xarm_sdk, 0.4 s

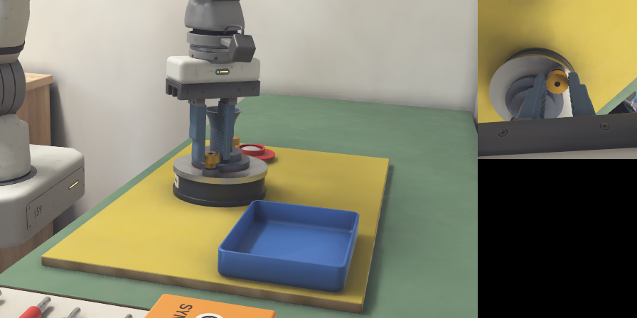R 510 -243 84, 0 0 -100, -79 -62 0, 25. Camera 694 -1129 325, -16 95 -27, 98 18 4
arm.set_servo_cartesian([509.9, -242.9, 84.5, 180.0, 0.2, -51.7])
arm.set_gripper_position(192)

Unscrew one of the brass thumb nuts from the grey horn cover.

arm.set_servo_cartesian([510.2, -242.9, 85.1, 180.0, 0.2, -81.5])
arm.set_gripper_position(307)
